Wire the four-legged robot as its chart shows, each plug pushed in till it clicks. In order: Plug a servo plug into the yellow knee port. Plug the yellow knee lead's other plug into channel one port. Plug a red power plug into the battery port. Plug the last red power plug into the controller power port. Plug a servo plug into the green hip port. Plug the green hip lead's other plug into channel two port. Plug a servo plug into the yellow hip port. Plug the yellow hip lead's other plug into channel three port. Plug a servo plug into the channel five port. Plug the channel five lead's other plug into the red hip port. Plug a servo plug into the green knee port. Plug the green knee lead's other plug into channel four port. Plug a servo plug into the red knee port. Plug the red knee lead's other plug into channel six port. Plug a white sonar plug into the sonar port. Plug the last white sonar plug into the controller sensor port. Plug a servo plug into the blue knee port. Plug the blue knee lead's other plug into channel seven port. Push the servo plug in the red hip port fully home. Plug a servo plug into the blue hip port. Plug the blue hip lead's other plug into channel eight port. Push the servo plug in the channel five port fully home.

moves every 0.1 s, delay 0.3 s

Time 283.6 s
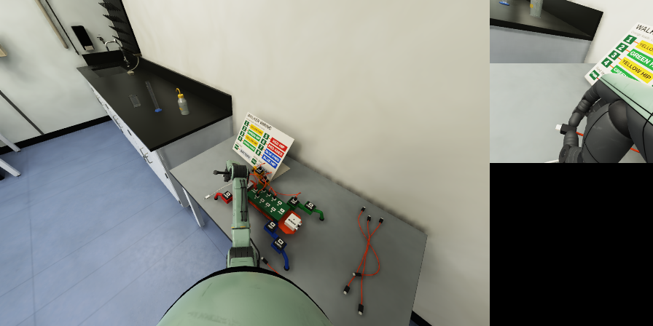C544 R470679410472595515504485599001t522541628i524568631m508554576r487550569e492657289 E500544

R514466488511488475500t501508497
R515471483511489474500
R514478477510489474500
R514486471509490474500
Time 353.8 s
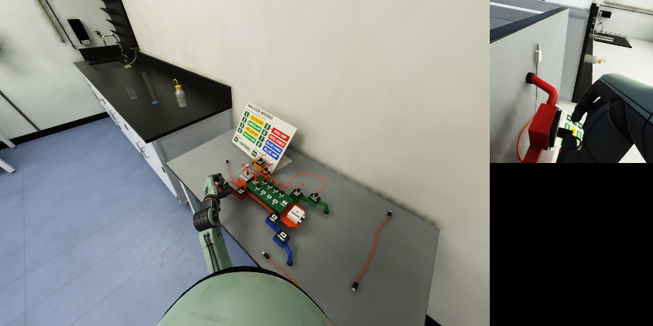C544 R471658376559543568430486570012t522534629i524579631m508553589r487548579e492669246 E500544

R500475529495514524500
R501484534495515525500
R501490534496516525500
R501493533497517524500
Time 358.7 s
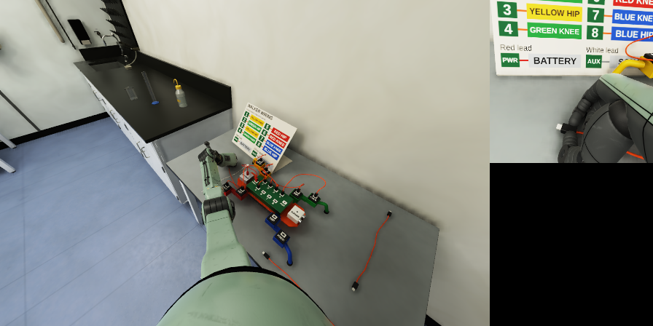C544 R468684442484587548596503527001t522540629i524569631m508553589r487549579e472628320 E500544

R500498499m500500496r500500497
R501489497t501508497i501491496m500500496r500500497
R502478495499499499500t501506498i501493497m500500496r500500497
R504466492498496498500t501504499i501495498m500500496r500501497
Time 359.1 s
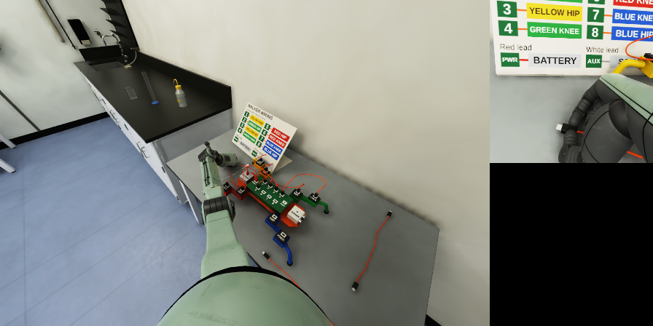C544 R468685442484587548596503527000t522541628i525568630m508553585r487549576e472628320 E500544

R506458490496493498500t500505498i501494497m500500496r500501497
R508451489494489497500t501506498r500501497
R509447488493485495500t501507497i501492496m500501497r500501497
R511443487492482493500
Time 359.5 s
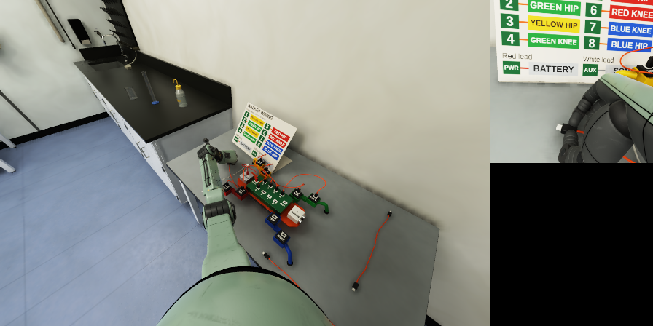C544 R469676439484587546596502529000t522541628i525568631m508553580r487549572e473632317 E500544

R511439487492479492500r500501498
R511437487493476492500r500501499
R512439487493475491500
R515442483495473489500
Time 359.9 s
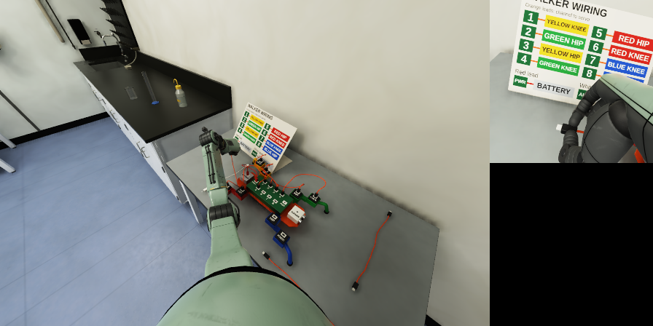C544 R473653433483593534587499548001t522541628i524568631m508554576r487550569e476633317 E500544

R519446478496472487500
R525457471498472486500
R529467467500473485500
R532479464501473484500
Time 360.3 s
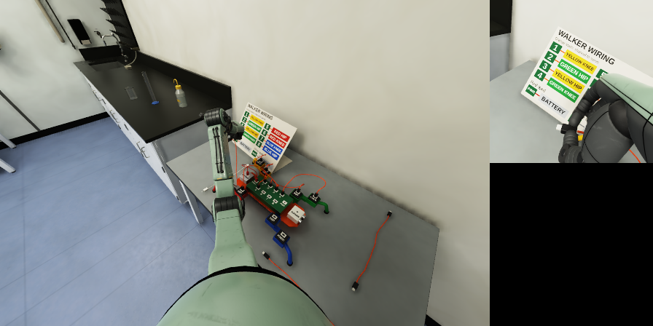C544 R478627426487597519563493578001t522541628i524568631m508554576r487551567e481628322 E500544

R533487463502474483500
R532492462503475482500
R531493461505477482500
R530493461507478481500
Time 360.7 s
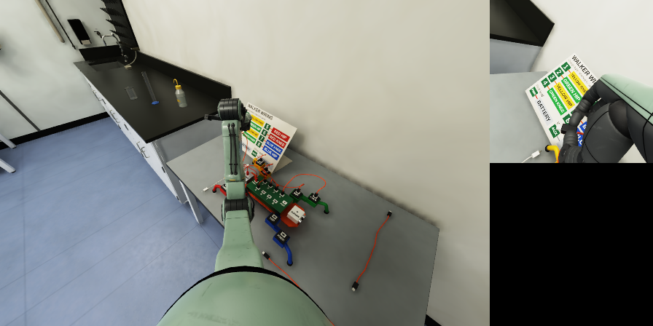C544 R491612411503599517523483596001t522541628i524568631m508554576r487551567e490630321 E500544

R530495460507479479500
R529502459506480478500
R528512459505480478500
R521523467505483480500
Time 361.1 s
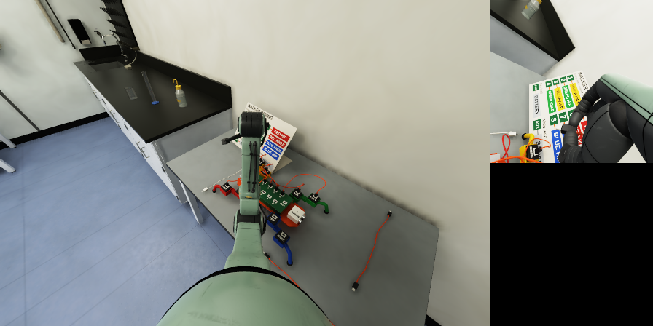C544 R505608395522593530482474595001t522541628i524568631m508554576r487551567e500639313 E500544

R513530476506487482500
R508534481506489483500
R504537485506490484500t501506498i502493497
R501538489506492486500t500503499i501496498m500500499
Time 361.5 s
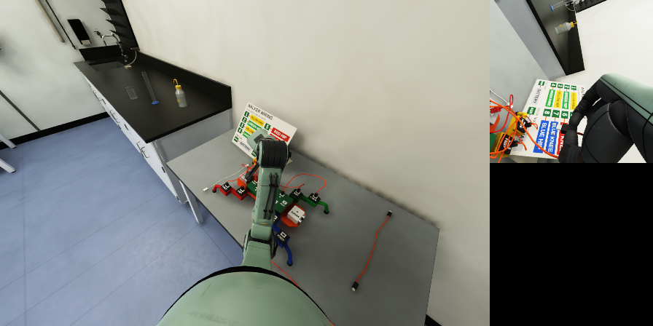C544 R516612378539578548447476582001t522541628i524568631m508554576r487551567e507651298 E500544

R500539491506492486500m499500500
R500543492506493487500m500500501r500500501
R499547492505494488500t501504498i501495497
R500544494504496491500t501505498
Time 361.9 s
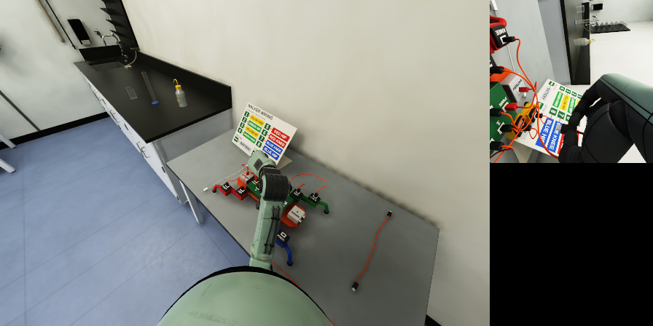C544 R519627372548562561431484571001t522541628i525568631m508554576r487551567e503664272 E500544

R500537497t501506498i501494497m500500499r500500499
R500525499t501505498
R500511500t500503499i500497498
Rm500500501r500500501
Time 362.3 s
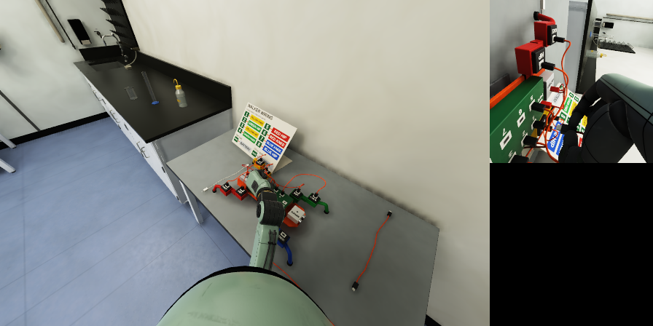C544 R519646370552549570423492563001t522541628i525568631m508554577r487551568e496669247 E500544

hold
Rt501503499
R500503500
R500510500499503500500
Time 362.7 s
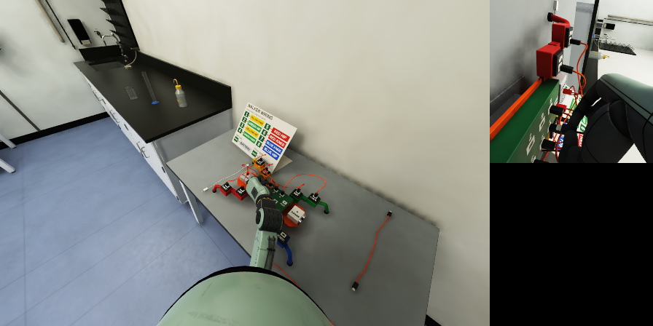C544 R519652369552548570423492563001t522541628i524568631m508554576r487551567e495669242 E500544

R500512500499504500500
R499509499
R500507499
R500505500
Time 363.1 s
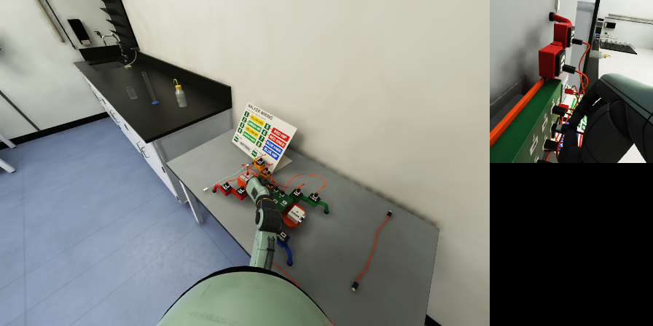C544 R519654369554548569424493564001t523541628i524568631m508554577r487551568e494669241 E500544

R500503500
R500503500
R500503500
R500503500
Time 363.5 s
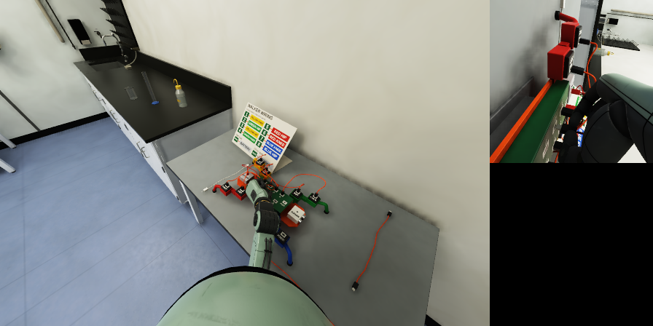C544 R519658369555549568425493566001t523541628i524568631m508554577r487551568e494669239 E500544

hold
Ri501496498m500500501
Rt501504499i501495498m500499500
Rt501505498m500500499
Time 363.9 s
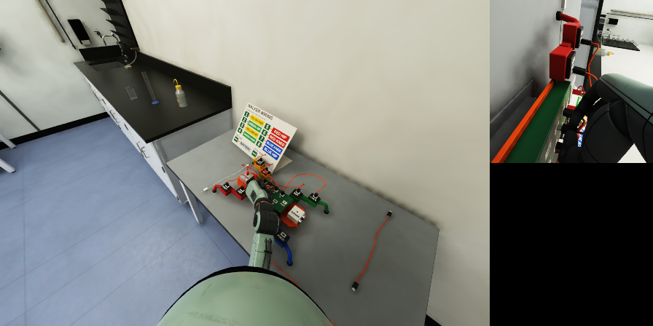C544 R519659369555549568425493566001t523541628i524568630m508554577r487551568e494669238 E500544

Rt501506498i501494497r500500499
R501502501t501510496i502490495
R501505501t502514494i503487493
Ri503486492
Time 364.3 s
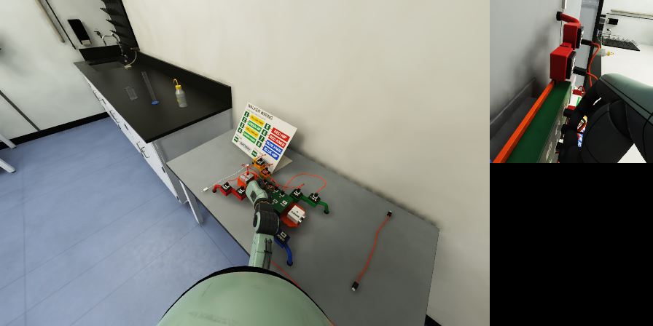C544 R519659369555549568425493566001t523541628i525568631m508554576r487551568e494669238 E500544

R500504500i502485492
R500504500
R501504500499500500500t503513494i495485491
hold
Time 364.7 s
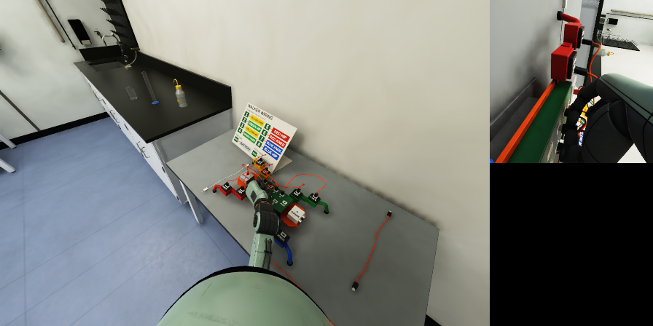C544 R519659369555548568425493566000t522543628i530568631m508554576r487551568e494669238 E500544

hold
Rt506512494i494485490
hold
Rt508513493
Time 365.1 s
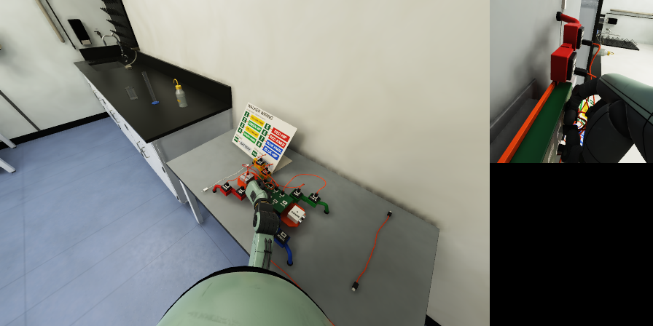C544 R519660369554549568425492566000t520543628i533567631m508554576r487551568e494669238 E500544

hold
hold
hold
hold
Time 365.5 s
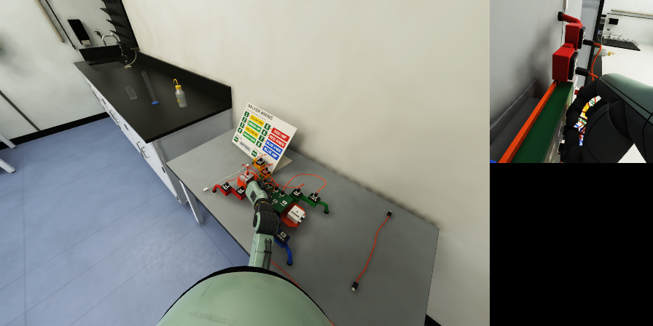C544 R519660369555549568425493566000t521543628i529568632m508554576r487551568e494669238 E500544

R501503500
R501504501t505512494i499486491
R501505501
R501506501i499487491
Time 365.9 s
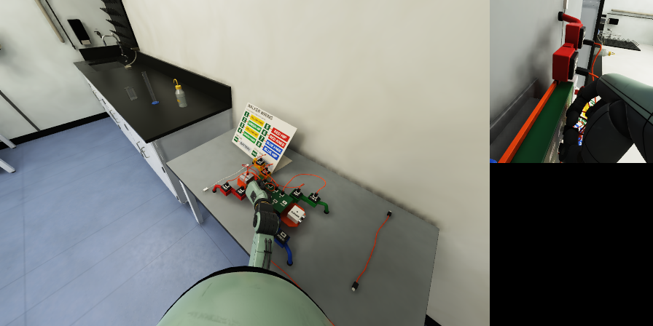C544 R519660369555549568425493566000t523543628i529568632m508554576r487551568e494669238 E500544

R501506501t505511495
hold
hold
hold
